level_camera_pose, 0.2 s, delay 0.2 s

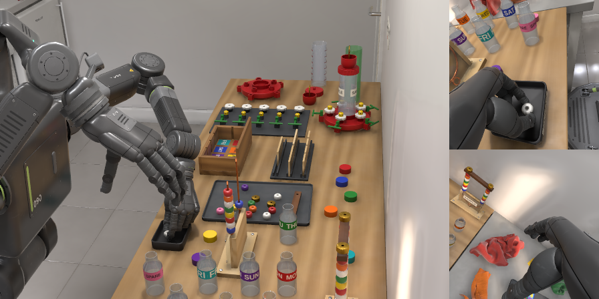R -150 482 824, 0 100 0, 98 0 -20, 96, tips 15 -12 123, 21 106 124, 4 106 125, -13 107 122, -28 104 102. L -187 894 1307, -33 94 -10, -31 -1 95, 8, tips 15 -31 125, 16 -63 126, 6 -45 63, -10 -42 56, -22 -41 51. Base. Camera 914, -2 46 89, 100 5 0
R463620456500600500598500480096t500500500i500500500m500500500r500500500l500500500 L453723577467594490469499595008t500500500i500500500m500500500r500500500l500500500 B500500500

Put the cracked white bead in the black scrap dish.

L453723577467594490469499595012t500503500i500498500l501501501
